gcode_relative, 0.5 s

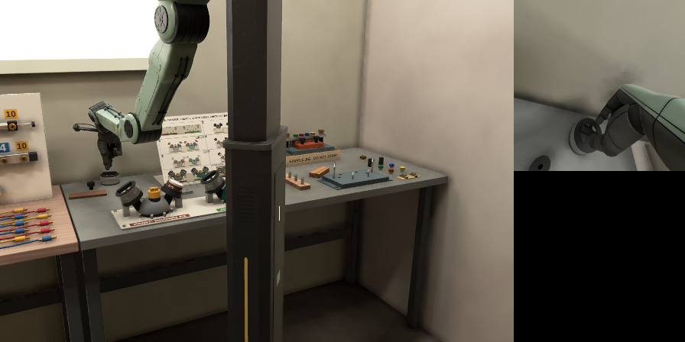R 616 -474 72, 0 0 -100, 29 -96 0, 12, tips 20 34 149, 21 78 150, 8 52 90, -13 49 80. Base. Camera -397 1180 568, 22 -94 -27, -97 -23 0

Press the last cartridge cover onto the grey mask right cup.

G91 G1 X-0.8 Y0.5 Z-23.7 A0.0 B0.0 C0.0 S4.0
M100 (thumb) -0.1 5.0 0.0
M100 (index) 0.1 -6.8 0.0
